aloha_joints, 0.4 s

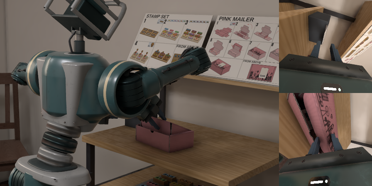R joints 105 8 -115 117 -126 83 33, 445 0 106, 68 -6 -73, 72 -8 69, 38. L joints 63 78 -105 122 -51 -45 38, 494 297 91, 97 -19 -12, 13 1 99, 32. Torso joints 342. Base. Camera -906 -1229 567, 69 70 -18, 71 -70 2
[1.108, 1.360, -1.826, 2.122, -0.898, -0.785, 0.670, 0.29, 1.837, 0.134, -2.004, 2.034, -2.204, 1.448, 0.577, 0.35, 0.342, 0.000, 0.000, 0.000]

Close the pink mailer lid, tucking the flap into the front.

[1.108, 1.359, -1.824, 2.123, -0.894, -0.785, 0.669, 0.29, 1.842, 0.178, -1.955, 1.978, -2.042, 1.365, 0.445, 0.34, 0.342, 0.000, 0.000, 0.000]
